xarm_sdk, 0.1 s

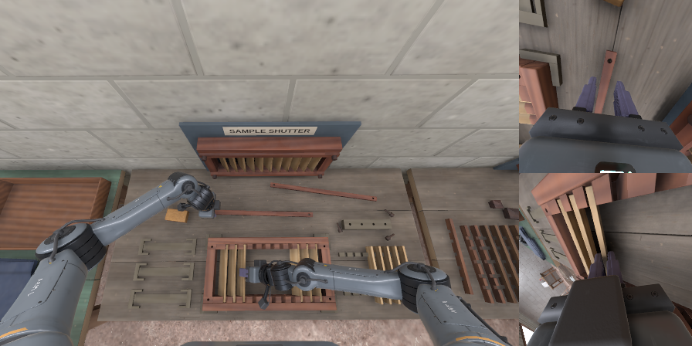R 153 59 41, 0 64 -77, 0 -77 -64, 11. L 393 196 56, 0 0 -100, 100 -1 0, 34. Base. Head 0 69. Camera 216 0 943, 36 0 -93, 0 -100 0
right.set_servo_cartesian([153.5, 58.6, 41.3, -140.3, -0.2, 0.0])
right.set_gripper_position(98)
left.set_servo_cartesian([392.5, 196.5, 56.4, 180.0, -0.2, 89.4])
left.set_gripper_position(307)
base.move(0.0, 0.0, 0.0)
head.move(-0.1, 68.8)

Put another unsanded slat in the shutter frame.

right.set_servo_cartesian([153.5, 58.4, 41.6, -140.2, -0.3, 0.1])
right.set_gripper_position(198)
left.set_servo_cartesian([392.5, 196.2, 56.5, 180.0, -0.2, 89.4])
base.move(0.1, 0.0, 0.0)
